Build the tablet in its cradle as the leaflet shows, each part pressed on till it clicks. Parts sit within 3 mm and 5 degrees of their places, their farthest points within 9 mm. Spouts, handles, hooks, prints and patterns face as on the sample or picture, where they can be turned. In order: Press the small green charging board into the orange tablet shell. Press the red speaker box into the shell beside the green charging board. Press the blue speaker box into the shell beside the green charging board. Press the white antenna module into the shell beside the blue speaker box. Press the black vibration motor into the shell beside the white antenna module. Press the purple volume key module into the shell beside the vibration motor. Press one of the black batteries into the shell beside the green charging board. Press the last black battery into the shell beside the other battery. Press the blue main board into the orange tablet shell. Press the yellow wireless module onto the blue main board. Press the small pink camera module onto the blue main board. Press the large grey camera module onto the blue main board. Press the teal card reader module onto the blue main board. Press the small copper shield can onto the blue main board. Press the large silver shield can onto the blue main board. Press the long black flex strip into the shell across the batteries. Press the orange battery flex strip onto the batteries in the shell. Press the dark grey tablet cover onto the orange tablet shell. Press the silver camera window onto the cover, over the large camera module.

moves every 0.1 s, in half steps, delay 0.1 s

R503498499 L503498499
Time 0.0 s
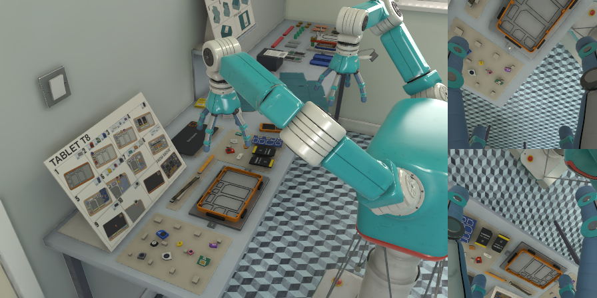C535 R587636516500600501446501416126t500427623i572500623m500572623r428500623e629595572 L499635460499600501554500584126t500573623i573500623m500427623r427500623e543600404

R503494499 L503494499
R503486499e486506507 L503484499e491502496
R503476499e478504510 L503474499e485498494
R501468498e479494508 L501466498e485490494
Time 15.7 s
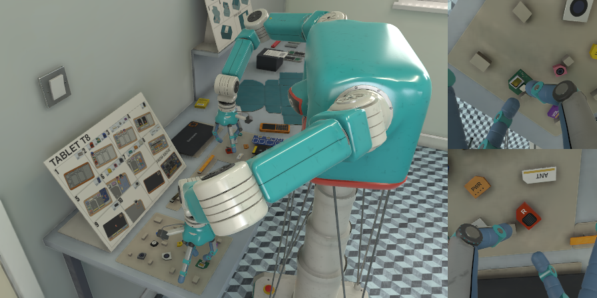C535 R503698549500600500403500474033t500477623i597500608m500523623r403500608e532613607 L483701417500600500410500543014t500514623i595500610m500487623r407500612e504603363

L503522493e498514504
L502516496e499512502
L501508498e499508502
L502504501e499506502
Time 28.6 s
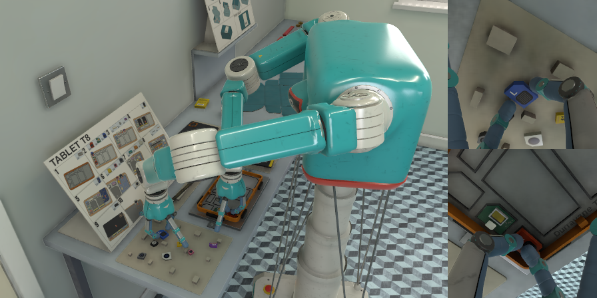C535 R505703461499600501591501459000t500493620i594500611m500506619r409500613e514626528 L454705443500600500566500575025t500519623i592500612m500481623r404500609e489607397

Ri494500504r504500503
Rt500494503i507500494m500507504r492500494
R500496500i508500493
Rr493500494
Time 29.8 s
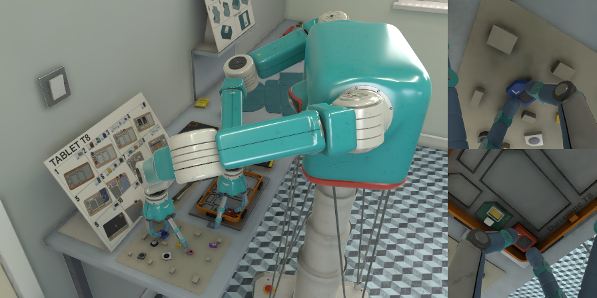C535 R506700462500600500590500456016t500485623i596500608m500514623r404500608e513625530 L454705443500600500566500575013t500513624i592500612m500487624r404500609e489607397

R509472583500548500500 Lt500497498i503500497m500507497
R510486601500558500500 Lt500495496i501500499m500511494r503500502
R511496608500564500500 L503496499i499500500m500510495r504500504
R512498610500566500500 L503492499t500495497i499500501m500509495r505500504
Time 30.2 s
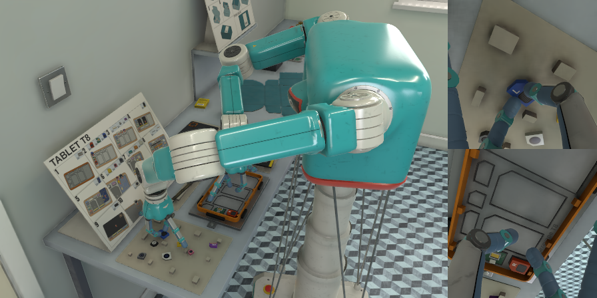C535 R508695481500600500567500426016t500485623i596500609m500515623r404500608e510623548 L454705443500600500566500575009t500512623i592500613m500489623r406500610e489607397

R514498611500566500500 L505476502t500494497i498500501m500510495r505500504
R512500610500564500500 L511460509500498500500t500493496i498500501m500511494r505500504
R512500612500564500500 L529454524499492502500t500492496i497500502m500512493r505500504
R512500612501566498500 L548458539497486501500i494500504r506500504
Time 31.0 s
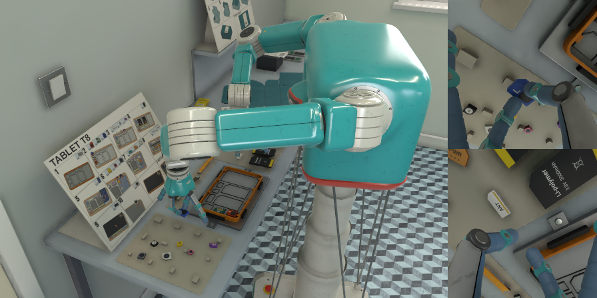C535 R513696529500600500476500403016t500485623i596500609m500515623r404500608e526624596 L470695456499600498554503584009t500512623i581500619m500489622r416500618e487597401

R505520548500528500500 L571504558497482501500i496500502
R503518523502514501500 L557512545497486501500
R501510507 L537514530499490502500i497500501r503500501
R502504501 L521514516500494500500
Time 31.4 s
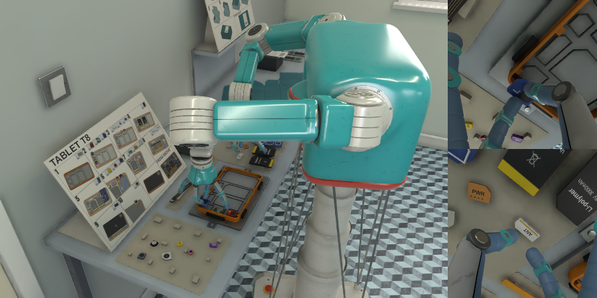C535 R514700538500600500459500409016t500485623i596500609m500515623r404500608e534625604 L484697468498600495543505590009t500512623i577500621m500489622r421500620e487598413

R502500501500500500500 L510508507i498500501r503500501
hold
L501498498
hold
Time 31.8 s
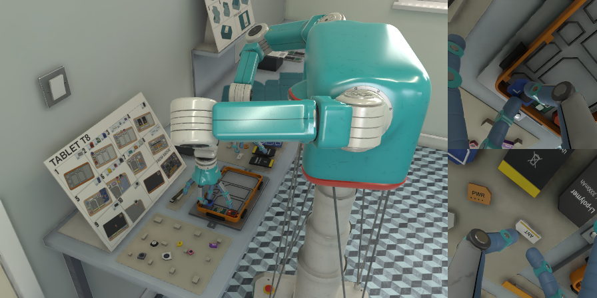C535 R514700538500600500459500409016t500485623i596500609m500515623r404500608e534625604 L485699469498600495542505591009t500512623i575500622m500489622r424500621e487600415

Rt500498500m500502500
R502502496t500490500m500511500 L501502498
R502508495t500489500m500511500 L499506497500498500500
R503516493 L497510497
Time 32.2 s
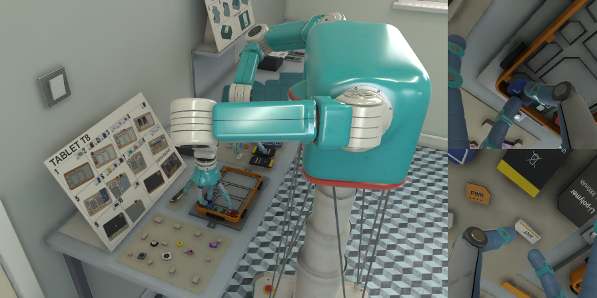C535 R514701538500600500459500409027t500479623i596500609m500520623r404500608e534625604 L485699469498600495542505591009t500512623i575500622m500489622r424500621e487600415

R505520493500498500500 L499512497
R504516495 L501512498
R501510498 L500508500
L500510500
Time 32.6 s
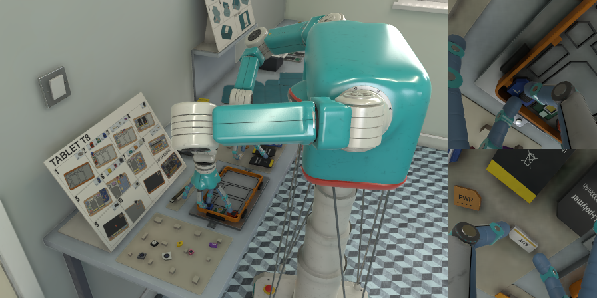C535 R514705537500600500460500408038t500474623i596500609m500526623r404500608e534628603 L485702469498600495541505591009t500512623i575500622m500489622r424500621e487602415

R501500498 L501516498
L501522498e501512512
L501528498
L500530496
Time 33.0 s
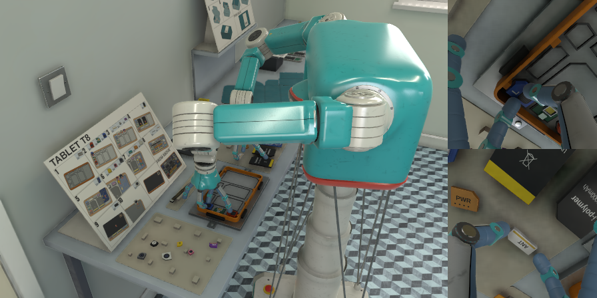C535 R515706537500600500460500408039t500474623i596500609m500526623r404500608e534628602 L485702469498600496541505591009t500510621i575500622m500488622r424500621e487603416

L500528496
L500516496
R497498501 L501500494
L501494494
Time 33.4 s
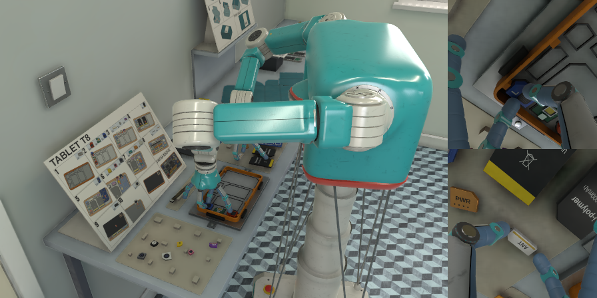C535 R515706537500600500460500408039t500474623i596500609m500526623r404500608e534629602 L485702469498600495541505591009t500510621i575500622m500488622r424500621e487602417

hold
hold
Lm500504498r501500501
Lm500501500
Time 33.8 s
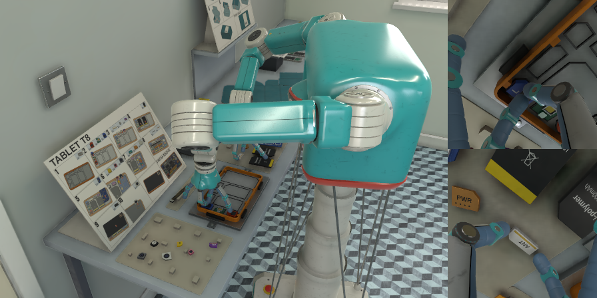C535 R514706537500600500460500408039t500474623i596500609m500526623r404500608e534628602 L485702469498600496541505591000t500511622i575500622m500500616r424500622e487602416

hold
hold
hold
hold
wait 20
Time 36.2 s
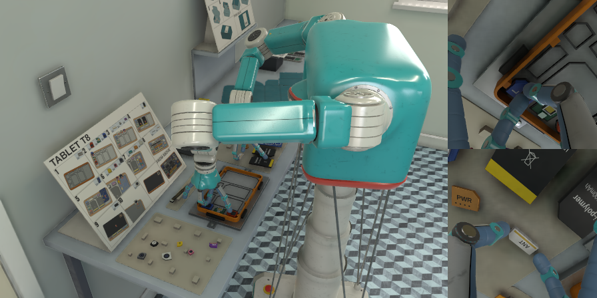C535 R514706537500600500460500408039t500474623i596500609m500526623r404500608e534628602 L485702469498600496541505591000t500511622i575500622m500500617r425500622e487602416

hold
hold
hold
hold
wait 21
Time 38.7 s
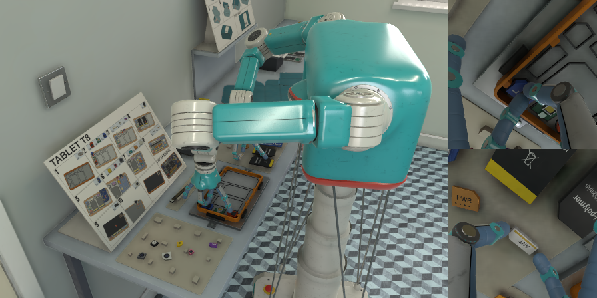C535 R514706537500600500460500408039t500474623i596500609m500526623r404500608e534628602 L485702469498600496541505591000t500511622i575500622m500500617r425500622e487602416

hold
hold
hold
hold
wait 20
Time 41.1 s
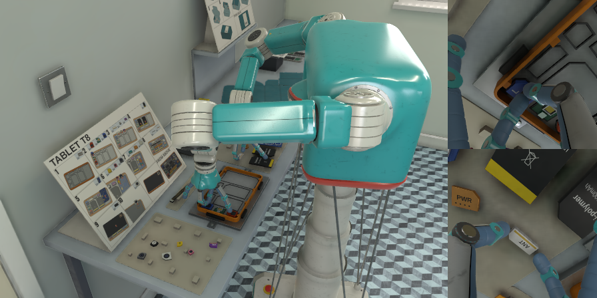C535 R514706537500600500460500408039t500474623i596500609m500526623r404500608e534628602 L485702469498600496541505591000t500511622i575500622m500500617r425500622e487602416

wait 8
R501500498t500504500m500496500 Li501500500r500500499
Rt500511500m500489500 L499498497t500496498i506500497m500497502r494500497
Rt500504499m500495499r501500501 Lt500501500i514500492m500490505r486500492
Rt500502500m500498500r499500500 Lt500505501i514500491m500485506r481500488
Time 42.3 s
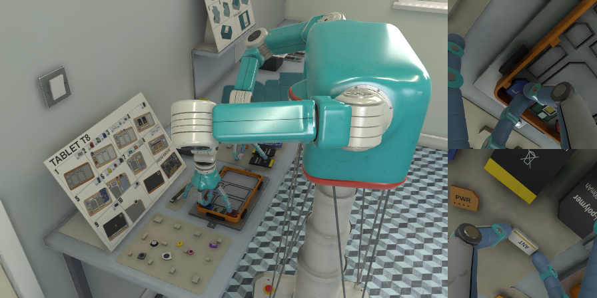C535 R514706537500600500460500408031t500478623i596500609m500522623r404500608e534629602 L485702469498600496541505591000t500511622i577500622m500499617r424500622e487602416

Rt500503499m500496499r500500501 Lt500506501i511500493r485500489
Rt500507498i498500502m500491497r503500503 L501496498t500506501i510500492m500492502
Rt500509496i495500504m500488495r505500504 L499488497500496500500r495500496
Rt500509496i494500505m500488494r507500506 L491476491499490502500t500501500m500495501
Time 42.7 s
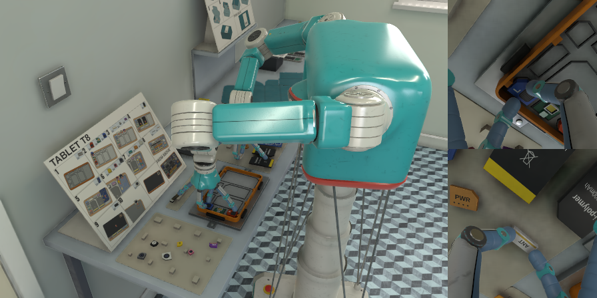C535 R514706537500600500460500408023t500482623i596500609m500518623r404500609e534629602 L485702469498600495541505591015t500516623i593500612m500488622r406500610e487602416

R502494501i495500504r506500505 L476468476501472503500i502500498
R501486498i495500504r504500503 L461466461504450502500t500499500i502500498m500499501
R499468493i495500504r503500502 L443474446504432502500i502500498
R495454482i494500504r503500502 L432486435504420502500i502500498
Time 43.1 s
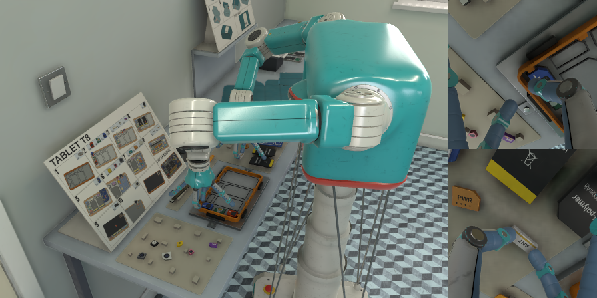C535 R514705537500600500460500408023t500482623i590500614m500518623r412500615e534628602 L479696464498600496521504598020t500517623i592500612m500483623r403500608e487598409

R484452462 L428496431504414502500i502500498
R475458439r502500501 L428498431504414502500i502500498e507506455
R467472417i497500502r502500501 L428500431503414499500e507504464
R463488407i496500502r503500502 L432502435503418499500
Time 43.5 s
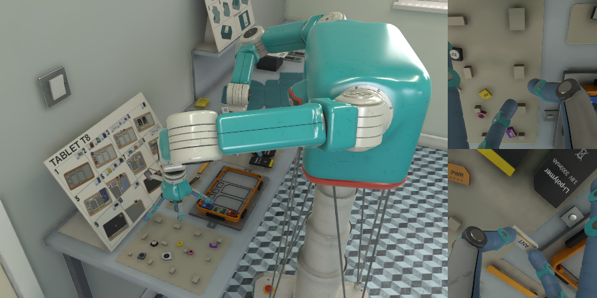C535 R511696529500600500460500408023t500482623i584500618m500518623r415500618e527625597 L464695449499600498459501591020t500517623i591500613m500483624r403500608e488598397

R460494403i497500502r503500502 L443510446502432501500i504500497
R460496402498500499500 L457514459502450501500
R461498404i499500501r501500500 L477516477500470500500
R461498404i500500499 L490514489500486500500i503500497
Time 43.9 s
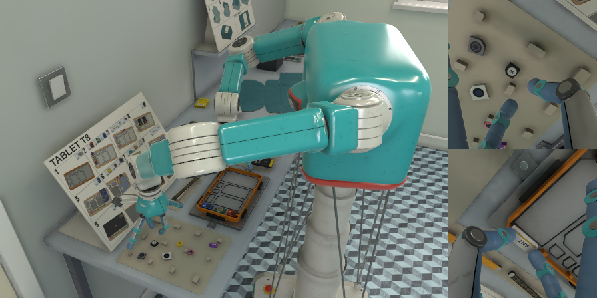C535 R503695511500600500460500408023t500482623i581500620m500518623r418500619e517628577 L452697438500600500421500562020t500517623i591500613m500484624r403500608e489601392

R460496403i502500499r501500500 L499508497i503500497
R463500407i502500499r503500501 Li503500497
R470508423i499500500r504500502
R479518445i501500499r504500502e499502434
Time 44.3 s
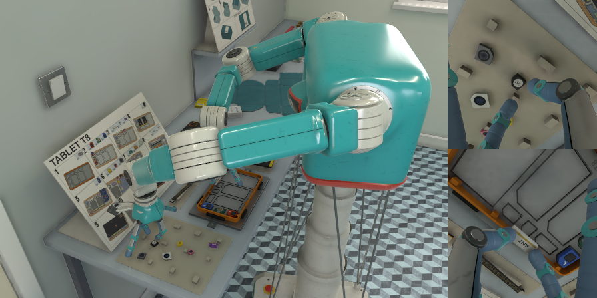C535 R493695487501600500460500408023t500482623i583500619m500518623r420500620e512629556 L449700436500600500415500553020t500517623i593500612m500484624r403500608e489603392

R486518468
R494514484i498500501r502500501
R500508496
hold
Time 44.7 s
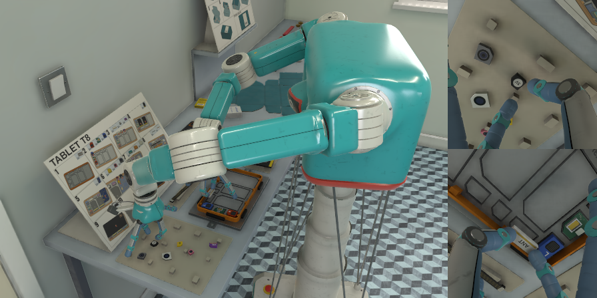C535 R489699479500600500460500408023t500482623i582500619m500518623r424500622e513630545 L450700436500600500416500554020t500517623i593500611m500484624r403500608e489603392

hold
hold
R502502501 L502504496
R502508501500502500500 L503512493
R503514499 L503520493
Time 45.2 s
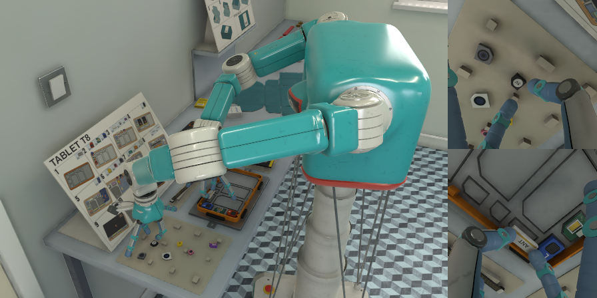C535 R489700479500600500460500408023t500482623i579500621m500518623r424500622e513631545 L450700435500600500416500554020t500517623i593500611m500484624r403500608e489603392

R503514499 L501522494
R502510501 L502516496
R502508501 L501508498
R502510501
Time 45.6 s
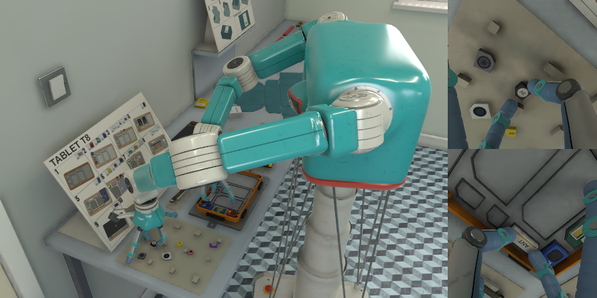C535 R489703479500600500459500409023t500482623i579500621m500518623r424500622e514632545 L450705434500600500416500554020t500517623i593500611m500484624r403500608e490607393

R502518501
R502524501
R502528501
hold
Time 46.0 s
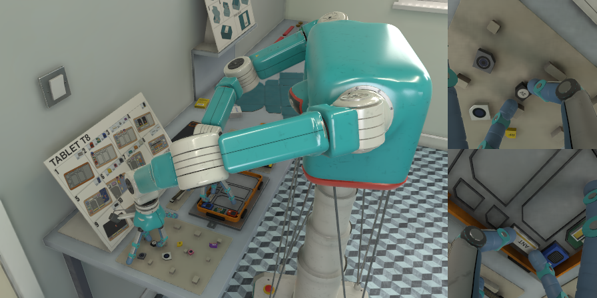C535 R489704479500600500459500409023t500482622i579500621m500518622r424500622e514633544 L450705434500600500416500554020t500517623i593500611m500484624r403500608e490607393

R502526501
R502510501 L498500499
R500496500
R500494500
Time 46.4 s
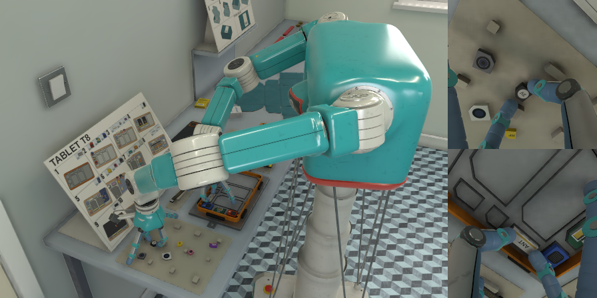C535 R489704479500600500459500409023t500482622i579500621m500519622r424500622e514633544 L450705434500600500416500554020t500517623i593500611m500484624r403500608e490607393

hold
hold
hold
Ri499500500m500488495 L503498499t500496500m500505500
R504494502t500505498i504500498m500492497r495500497 L503500499t500495500m500506500
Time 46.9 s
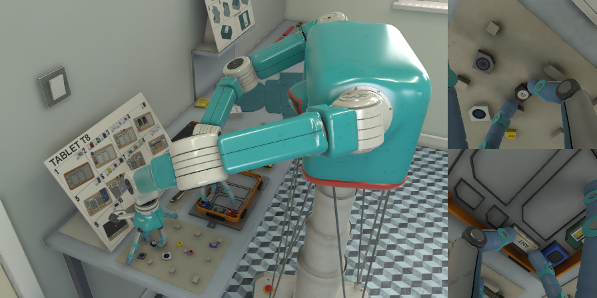C535 R489703479500600500459500409023t500482623i579500621m500518622r424500622e514633544 L450705434500600500416500554020t500517623i593500611m500484624r403500608e490607393

R505484502500498500500t500499499i511500494m500499499r488500493 Lt500495500m500506499
R509474509500494500500t500494500i511500493m500505500r485500491 Lt500495500m500507499
R521462527500480500500t500493501i509500493m500506501r486500490 Lt500497498m500505497r501500501
R534458546500464500500t500495501i508500494m500505501r489500492 Lt500495496i501500499m500510494r503500503
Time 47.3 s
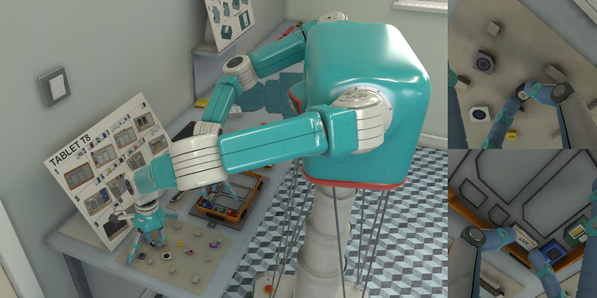C535 R490701480500600500461500408024t500481622i587500616m500519622r414500616e513631546 L450705434500600500416500554011t500512624i593500611m500488624r403500608e490607393

R550470566500448500500i507500494 Lt500495496i499500501r504500504
R561486580500438500500i505500496e503478591 Lt500495498i498500501m500508496r505500504
R567496586500434500500e508474591 L503492499t500495498i498500502m500508496r505500504
R566498588500430500500i503500498e515476590 L504484502500502500500t500494498i497500502m500509496r505500504
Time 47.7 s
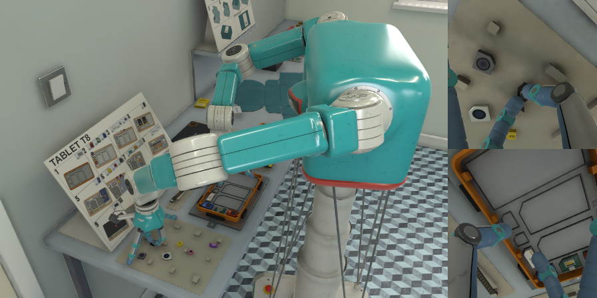C535 R500695493500600500496500400034t500476623i594500610m500523623r404500608e512627563 L450705434500600500416500554004t500510621i591500613m500492621r407500612e490607393

R567498586500430500500i501500499 L508464508499512502500t500493497i494500504m500510495r505500504
R568498589502432501500 L514446517499528502500t500493496m500511494r506500504
R568498589502432501500 L527450534500554500500i494500504r503500502
R568498589503430499500 L540466548500578500500i494500503r502500501
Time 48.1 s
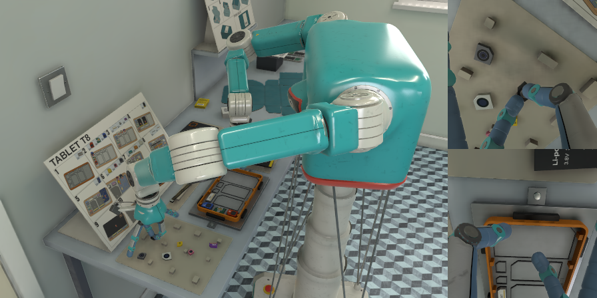C535 R514695512500600500546500411034t500476623i596500609m500523623r403500608e517622582 L451699436499600500422500562003t500510622i586500616m500493622r413500616e489602392

R567500586501430498500 L546484555500592500500i494500503r503500502
R565500586500434500500 L546492560500596500500
R556506575500442500500 L548496560498596499500i495500503r504500502e493496536
R546512560502452501500 L548496559498596499500e491498544
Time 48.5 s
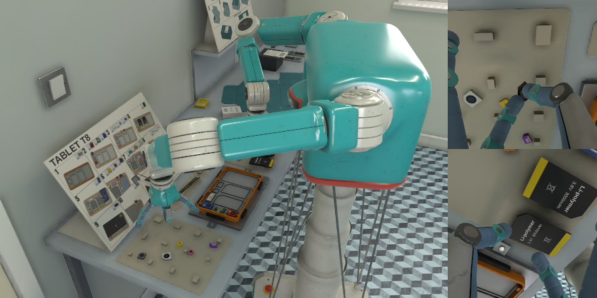C535 R529695531500600500584500446034t500476623i596500609m500523623r403500608e525615599 L460695447499600500475500597003t500510622i580500620m500493622r416500618e488599396

R529516537503470499500 L548498559500596500500e493496545
R516512518501486498500 L548498559500596500500r503500501e495502541
R506508507500494500500 L548498559498598499500e496506544
L548498559499598497500r504500502e497508547
